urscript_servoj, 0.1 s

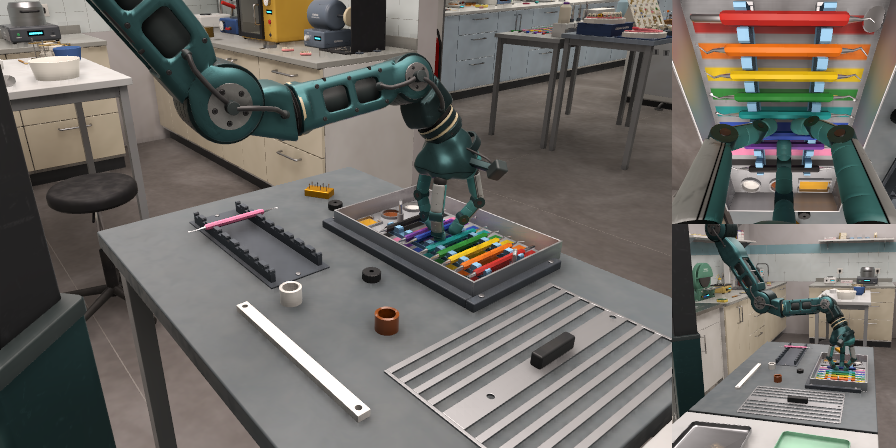R joints 50 27 70 -16 -60 -155, 392 -409 30, 0 0 -100, -32 95 0, 19, tips 0 -18 152, 16 9 151, -15 9 152. Torso joints 819. Base. Camera -418 -412 402, 89 19 -42, 20 -98 -2
servoj([0.8708, 0.4660, 1.2248, -0.2733, -1.0441, -2.7057])
rq_move(222)
set_thumb([0.000, -0.018, 0.152])
set_index([0.016, 0.009, 0.151])
set_middle([-0.015, 0.009, 0.152])
set_torso([0.819])
set_base([0.000, 0.000, 0.0000])

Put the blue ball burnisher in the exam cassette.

servoj([0.8727, 0.4654, 1.2340, -0.2715, -1.0521, -2.7104])
rq_move(207)
set_thumb([0.000, -0.022, 0.153])
set_index([0.019, 0.011, 0.152])
set_middle([-0.019, 0.010, 0.153])
set_base([0.000, 0.000, -0.0004])
